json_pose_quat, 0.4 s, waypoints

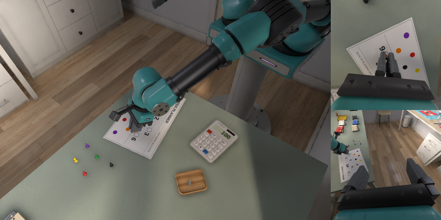R 501 -287 296, 93 -13 -34, -6 -98 20, 94. L 834 8 53, 36 -9 -93, -24 -97 0, 6. Camera 1040 419 710, -40 -47 -79, -73 68 -4
{"right": {"position": [0.501, -0.287, 0.296], "rotation": [0.100, 0.818, 0.032, 0.566], "gripper": 0.094}, "left": {"position": [0.834, 0.008, 0.053], "rotation": [0.023, 0.974, -0.118, 0.190], "gripper": 0.006}}

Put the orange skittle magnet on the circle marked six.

{"left": {"position": [0.832, 0.007, 0.033], "gripper": 0.007}}
